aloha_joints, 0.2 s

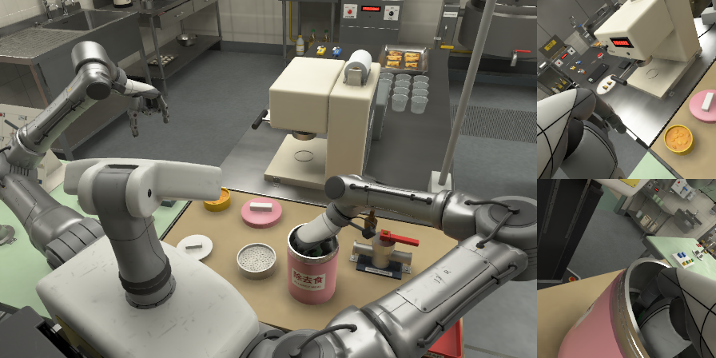R joints 92 48 -87 115 130 -55 -68, 467 -20 86, 1 2 -100, -73 69 1, 11, tips 15 32 135, 16 70 136, 7 47 80, -11 44 71. L joints 6 87 37 125 92 -96 33, 456 492 342, -1 0 -100, -100 6 1, 56, tips 10 -1 134, 16 -98 136, 6 -47 80, -11 -44 71. Torso joints 683. Base. Camera -130 -356 854, 64 49 -59, 59 -81 -4
[0.113, 1.515, 0.645, 2.187, 1.607, -1.679, 0.570, 0.54, 0.010, -0.001, 0.134, 0.016, -0.098, 0.136, 0.006, -0.047, 0.080, -0.011, -0.044, 0.071, 1.611, 0.836, -1.525, 2.010, 2.268, -0.964, -1.182, 0.10, 0.015, 0.032, 0.135, 0.016, 0.070, 0.136, 0.007, 0.047, 0.080, -0.011, 0.044, 0.071, 0.683, 0.000, 0.000, 0.000]

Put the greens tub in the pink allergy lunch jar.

[0.154, 1.521, 0.553, 2.203, 1.639, -1.598, 0.505, 0.43, 0.012, -0.010, 0.134, 0.016, -0.089, 0.136, 0.006, -0.047, 0.080, -0.011, -0.044, 0.071, 1.660, 0.864, -1.479, 2.013, 2.329, -1.015, -1.165, 0.10, 0.015, 0.031, 0.134, 0.016, 0.070, 0.135, 0.007, 0.047, 0.080, -0.011, 0.044, 0.071, 0.683, 0.000, 0.000, 0.000]
